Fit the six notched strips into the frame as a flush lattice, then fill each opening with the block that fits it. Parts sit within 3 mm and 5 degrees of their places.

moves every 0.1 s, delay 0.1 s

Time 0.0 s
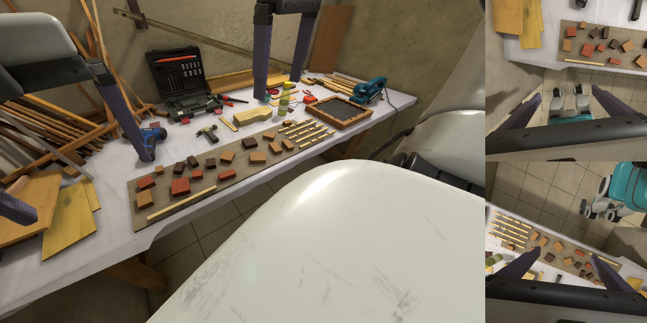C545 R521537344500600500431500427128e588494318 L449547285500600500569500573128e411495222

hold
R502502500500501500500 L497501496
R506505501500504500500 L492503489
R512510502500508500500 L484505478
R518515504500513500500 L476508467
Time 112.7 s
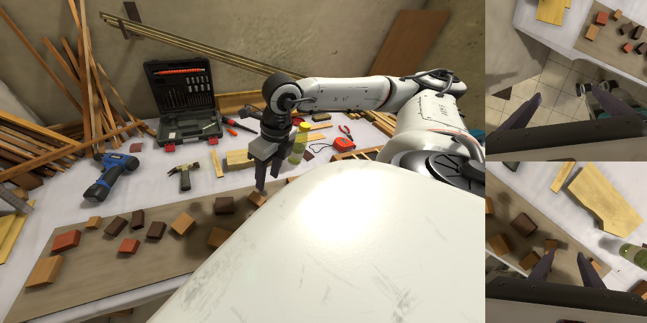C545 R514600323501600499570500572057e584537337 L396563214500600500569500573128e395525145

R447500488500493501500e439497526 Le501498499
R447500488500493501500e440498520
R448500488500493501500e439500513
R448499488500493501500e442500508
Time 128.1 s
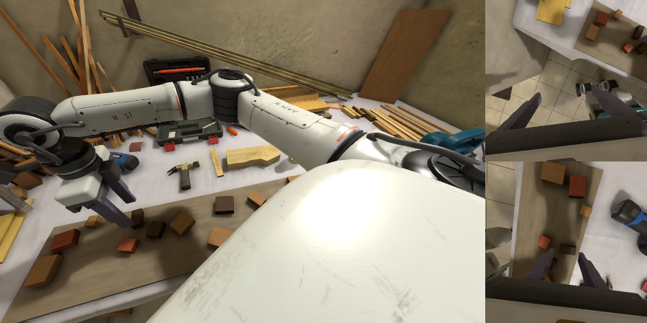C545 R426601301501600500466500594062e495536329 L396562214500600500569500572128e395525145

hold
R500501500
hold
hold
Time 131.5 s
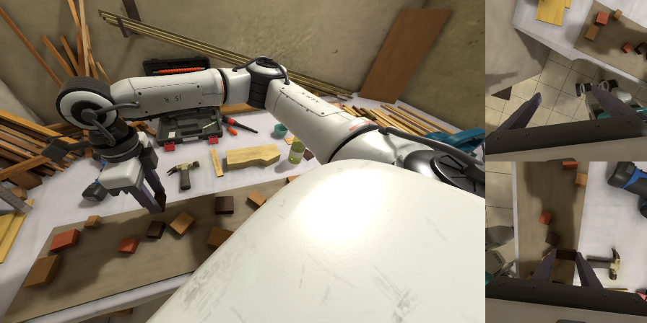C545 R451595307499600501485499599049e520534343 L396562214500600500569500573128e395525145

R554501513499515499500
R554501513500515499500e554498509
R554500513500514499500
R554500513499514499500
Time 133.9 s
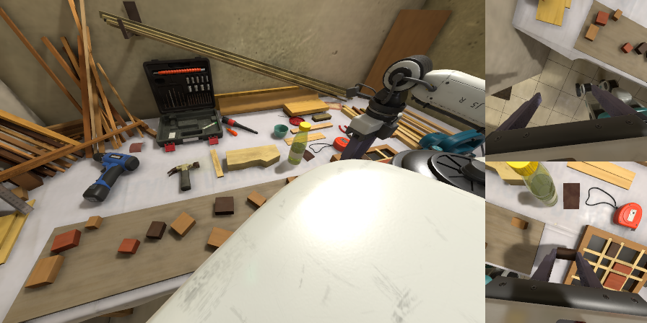C545 R591595341500600500592501539049e623537273 L396562214500600500569500573128e395525145

R541505511500511499500
R525510507500507499500
R510513503
R501509501
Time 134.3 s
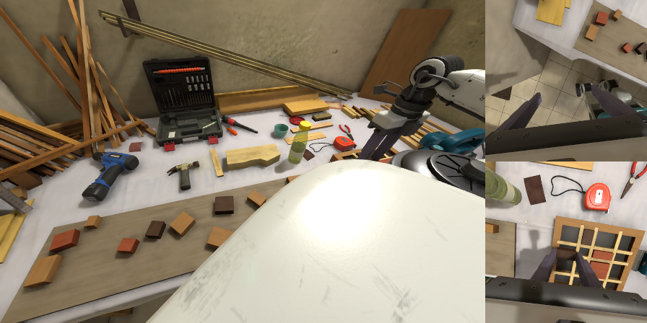C545 R605598344500600499597500525049e623537272 L396562214500600500569500573128e395525145

hold
hold
hold
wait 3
R499501500501500500500
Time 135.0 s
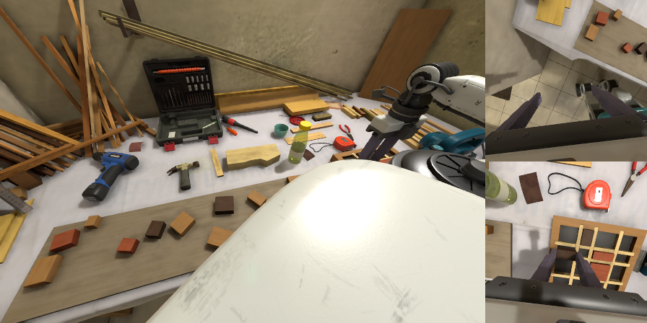C545 R605599344500600499597500526049e623537272 L396562214500600500569500573128e395525145

R499503501
R499504501
R500505500
R500506499
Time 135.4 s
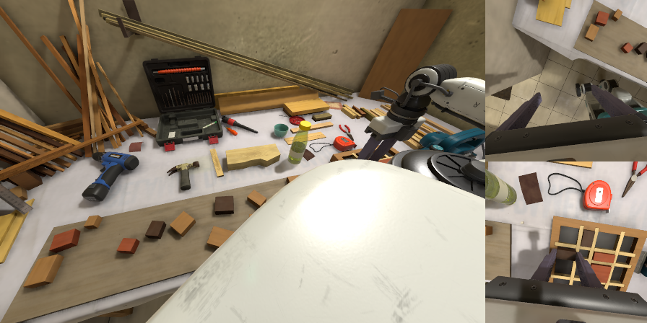C545 R605601344500600500597500526049e623538271 L396562214500600500569500573128e395525145

R500506500
R500507500
R500508500
R500507500e500505499
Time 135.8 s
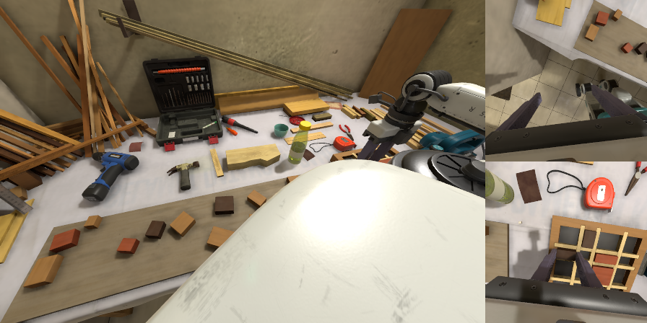C545 R605604344500600500597500526049e623538271 L396562214500600500569500573128e395525145

R500506500
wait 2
R500501500500500500510
R500501500500500500509
hold
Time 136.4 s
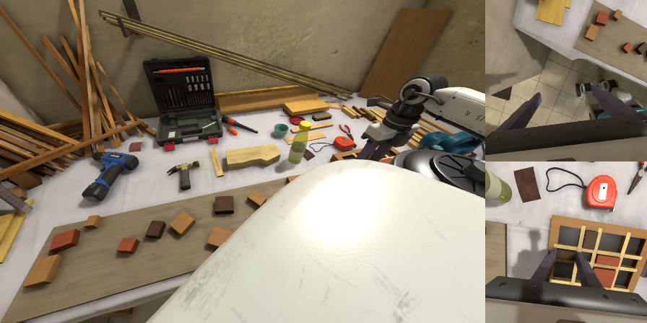C545 R605606344500600500597500526049e623539271 L396562214500600500569500573128e395525145

hold
R500498500
R500490500
R500484500
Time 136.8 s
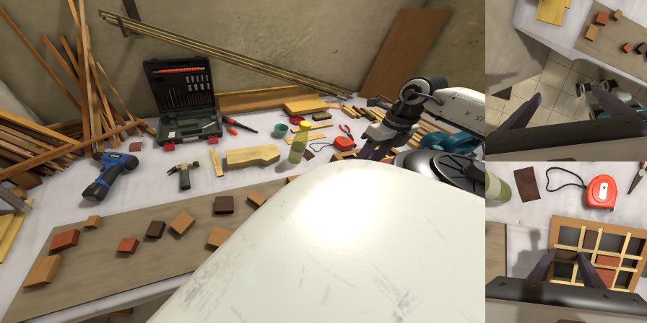C545 R605605344500600500597500526058e623539271 L396562214500600500569500573128e395525145

R500489500
hold
hold
R500500500
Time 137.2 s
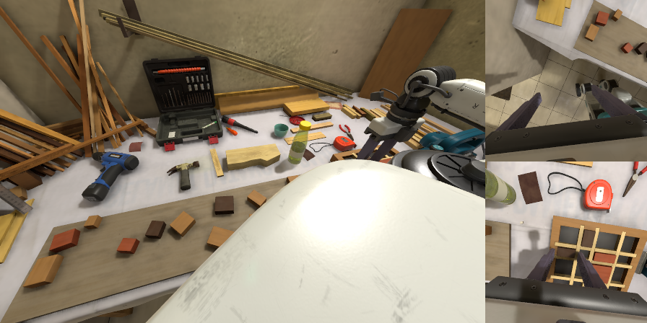C545 R605601344500600500597500526058e623538271 L396562214500600500569500573128e395525145

R499499500
R494496498500499500500
R486492496500497500500
R472493493500493500500e500500502
R458496490500490500500e500502506
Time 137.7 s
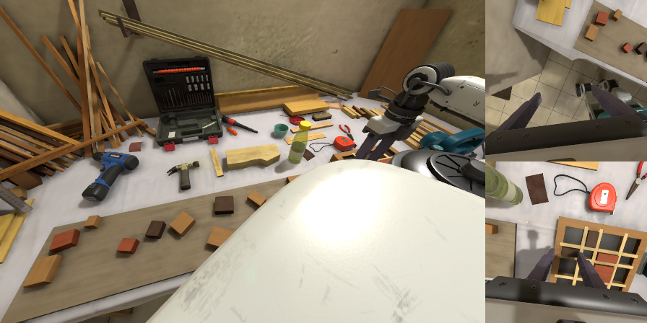C545 R598599343500600500595500531058e623537272 L396562214500600500569500573128e395525145

R451498487500489500500e499501510
R450500485499489500500e499501515
R450501484499488501500e499500517
R450500483499488501500e498501521
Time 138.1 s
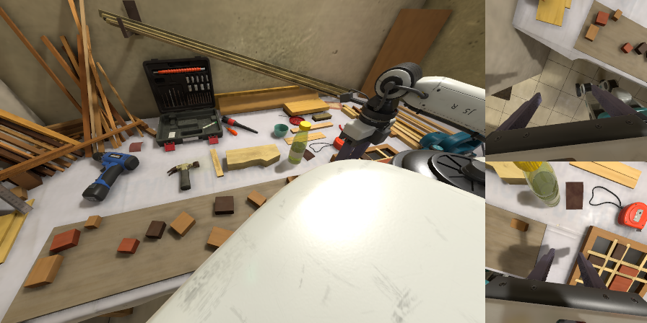C545 R577598337501600500588499547058e622537278 L396562214500600500569500573128e395525145

R451500482500488501500e495501526
R451500483500488501500e493499533
R449500491499488501500e488499545
R448500499499488501500e481499556
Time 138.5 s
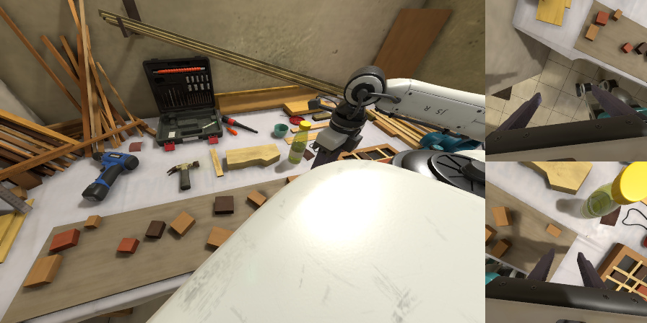C545 R555598330501600500578499562058e619537293 L396562214500600500569500573128e395525145

R448500500500488501500
R448500497500488501500
R448500492500489500500
R449500488500490500500
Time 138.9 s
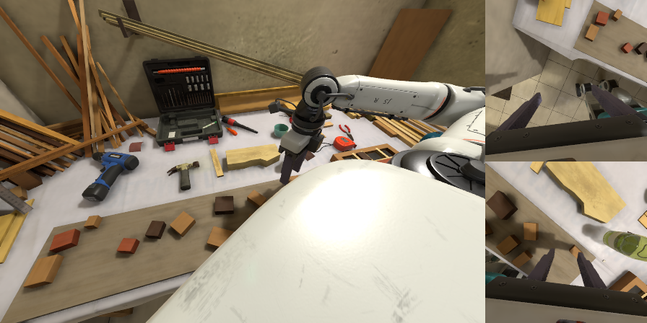C545 R532598329501600500566499575058e605536319 L396562214500600500569500573128e395525145

R450500483500490501500
R452500478499491501500
R455500473499491501500
R457500470500490501500e444499530 Le500500500
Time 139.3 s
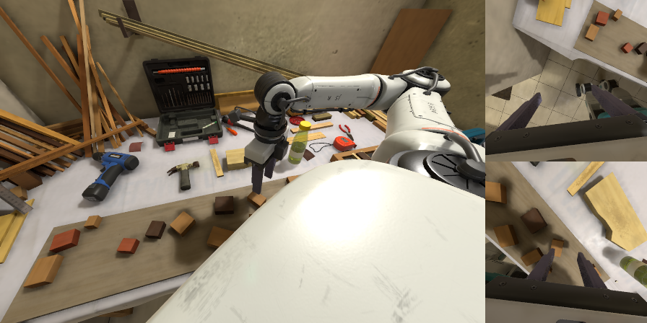C545 R511598320501600500555500584058e583537338 L396562214500600500569500573128e395525145

R461500466500490501500e441497524
R464500462500490501500e439498519
R468500458499489501500e436499512
R471500457499489500500e437499508
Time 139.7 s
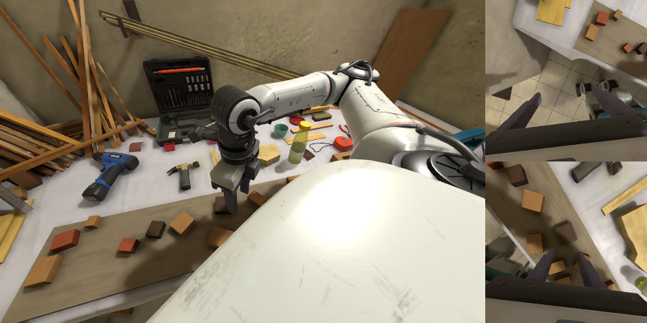C545 R495599303501600500541499591058e555536347 L396562214500600500569500573128e395525145

R477501458499490500500e443498503
R483502463499490501500
R490506477500493501500
R495510490
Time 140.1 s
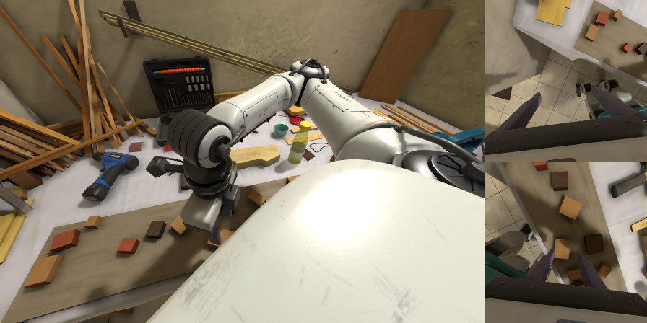C545 R487600289501600501528499596058e534536347 L396562214500600500569500573128e395525145

R498507498
R499503500499500500500
hold
hold
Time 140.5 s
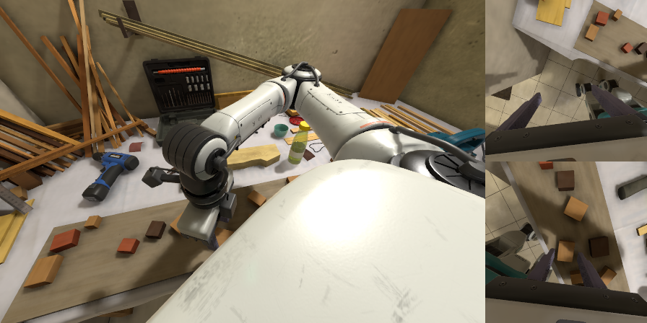C545 R486602288501600500528500596058e533537346 L396562214500600500569500573128e395525145

hold
R501508499500498500500
R502517499
R501518499500498500500
R500513500
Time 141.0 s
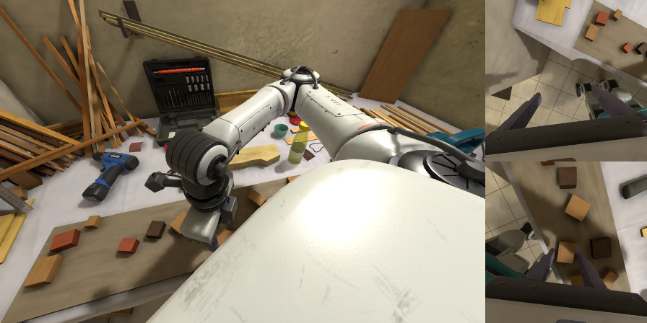C545 R487607288501600500526500597058e533541346 L396562214500600500569500573128e395525145

R500507500
hold
hold
R500500500500500500460
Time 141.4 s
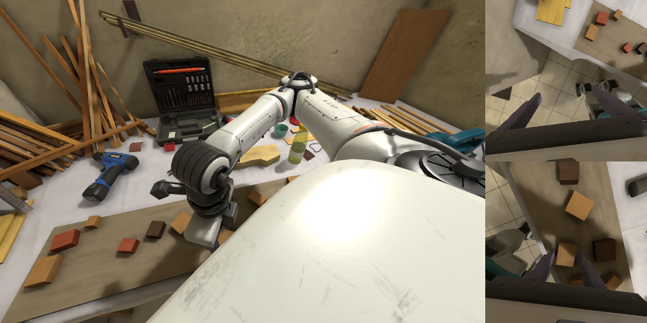C545 R487609288501600500525500597058e533542346 L396562214500600500569500573128e395525145

R500500500500500500460
R500500500500500500460
R500500500500500500460
R500500500500500500490
R500500500500500500490
R500500500500500500490
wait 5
R500491500
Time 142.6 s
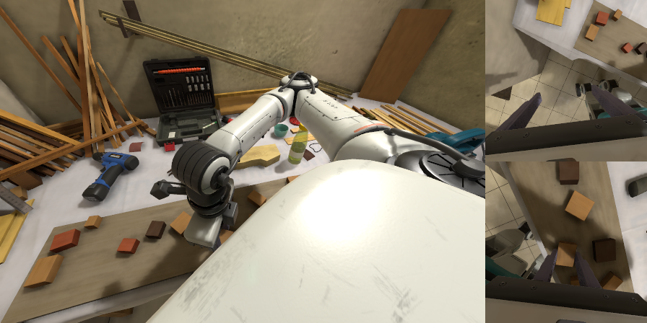C545 R487609288501600500525500597044e533542346 L396562214500600500569500573128e395525145

R500481502
R504472511500499500500
R510469523500498500500
R517476535500497500500
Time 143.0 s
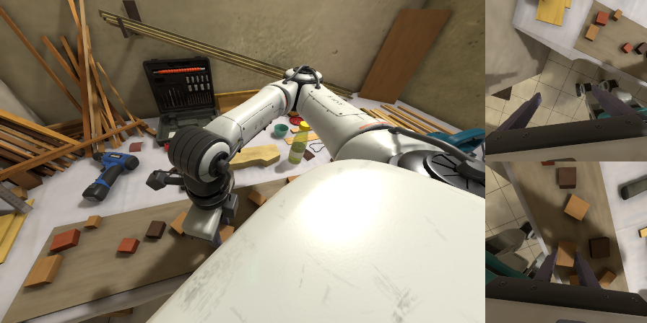C545 R488600291500600500524500597044e540536347 L396562214500600500569500573128e395525145

R523487543500496500500
R528495544500495500500
R532498542501495499500
R536499538501496499500
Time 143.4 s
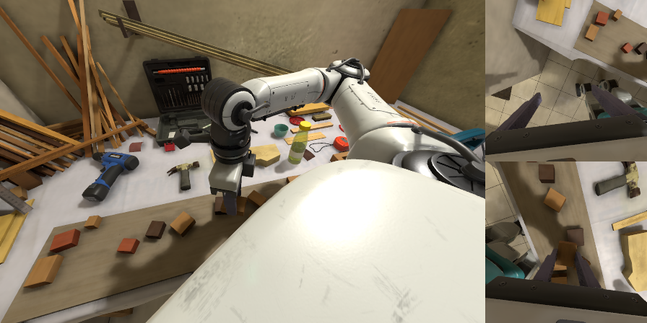C545 R499595309500600499518501598044e568536344 L396562214500600500569500573128e395525145

R539500535501496499500
R543500531501496499500
R546500527501496500500
R548500522500496500500
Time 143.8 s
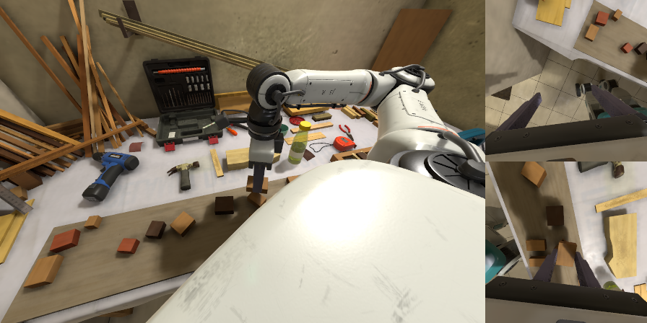C545 R517595323500600500512500599044e594536330 L396562214500600500569500573128e395525145

R550500518500496499500e546501456
R551500513501495499500e541504453
R552500508501495499500e536504449
R552500506500495499500e530504447
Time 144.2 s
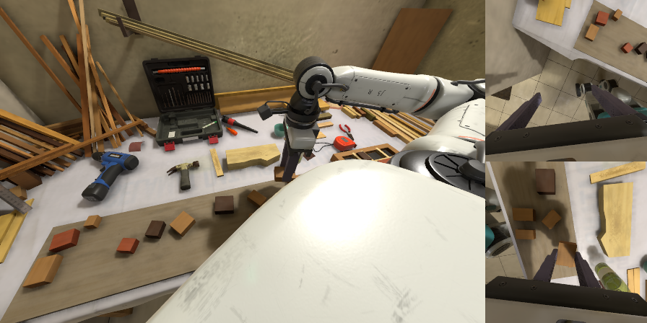C545 R539594330500600500505500600044e613537308 L396562214500600500569500573128e395525145

R551500508500495499500e524504449
R549500514500495499500e516503458
R548500521500495499500e511502467
R548500524500495499500e506503477
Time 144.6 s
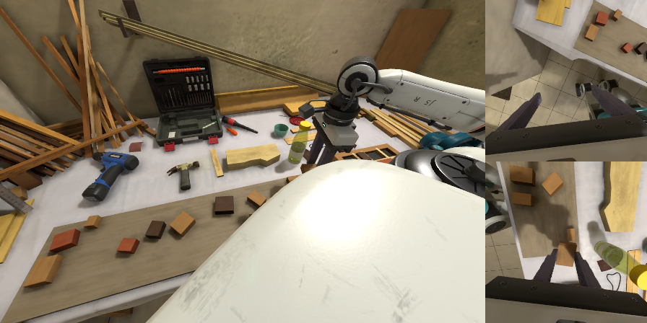C545 R561595335500600500498500600044e620539289 L396562214500600500569500573128e395525145

R548500524500495499500
R548500523501494499500
R548499522501494499500e502500489
R548499521501495499500e501500494
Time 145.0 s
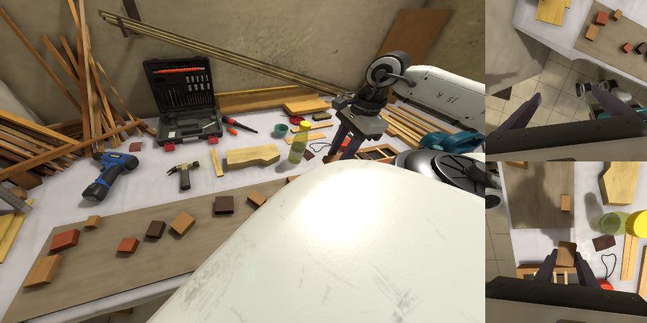C545 R582595345500600500490500599044e622539282 L396562214500600500569500573128e395525145

R548500521500495499500e500499499
R548500521500495499500e500500501
R549500520501495499500e499499505
R549500519501495499500
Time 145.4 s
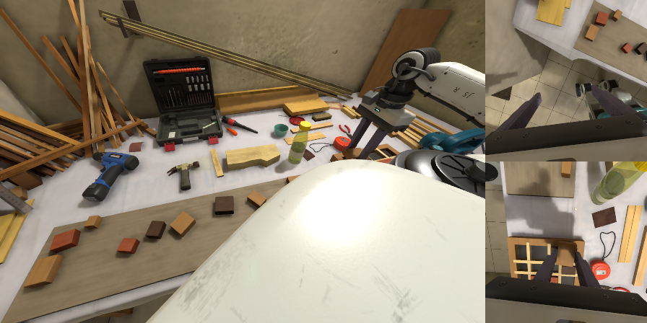C545 R604595354500600499483501598044e622539282 L396562214500600500569500573128e395525145

R548500519501495499500
R545503517501495499500
R538506515501496499500e498499512
R523510509e498503508
